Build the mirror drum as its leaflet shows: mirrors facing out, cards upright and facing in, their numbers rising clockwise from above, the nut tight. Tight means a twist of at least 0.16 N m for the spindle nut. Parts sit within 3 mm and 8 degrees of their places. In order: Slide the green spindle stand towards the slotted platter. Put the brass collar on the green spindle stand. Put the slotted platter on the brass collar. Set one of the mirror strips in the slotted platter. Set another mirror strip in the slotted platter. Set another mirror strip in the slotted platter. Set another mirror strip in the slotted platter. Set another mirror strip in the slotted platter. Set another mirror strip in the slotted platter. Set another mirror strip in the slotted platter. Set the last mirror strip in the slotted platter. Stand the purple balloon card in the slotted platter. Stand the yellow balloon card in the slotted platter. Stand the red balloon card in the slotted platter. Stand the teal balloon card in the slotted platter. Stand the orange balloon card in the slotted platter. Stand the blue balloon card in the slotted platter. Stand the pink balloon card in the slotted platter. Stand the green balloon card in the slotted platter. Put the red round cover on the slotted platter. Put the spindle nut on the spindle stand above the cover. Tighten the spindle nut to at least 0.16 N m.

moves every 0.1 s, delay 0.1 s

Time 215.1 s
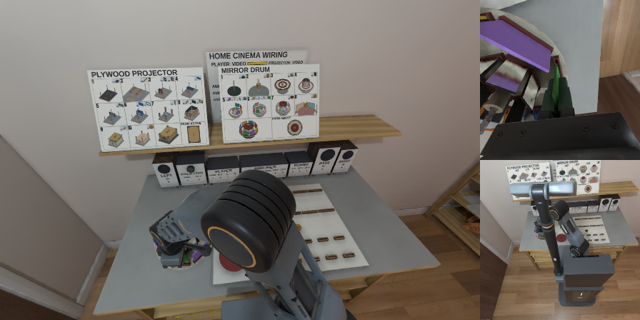C539 R450664316493600500506500400002e504553285 E494539

R501504500
R502503500
R502502500500500499500
R500502500500500497500
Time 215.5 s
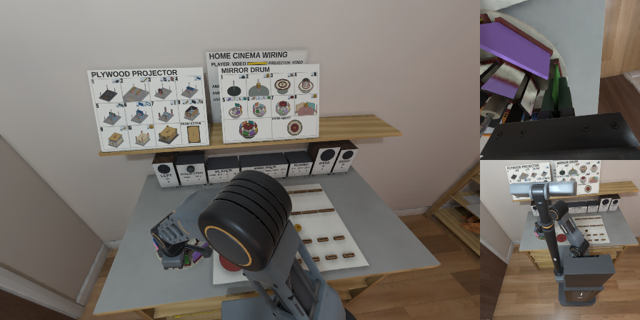C539 R450666316493600500506500400002e503554286 E494539

R499503500500500495500
R499504500500500495500
R499503500500500497500
R499502500
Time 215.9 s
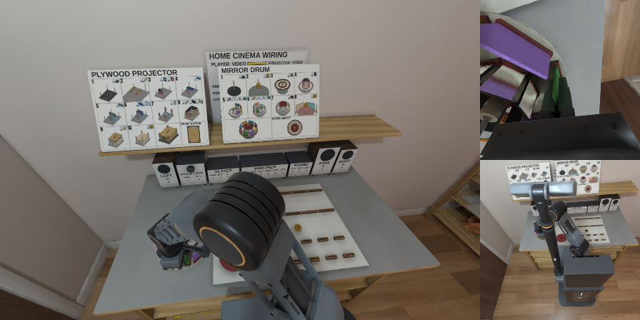C539 R450667316499600500506500400002e501555286 E494539

R500502500
hold
hold
hold
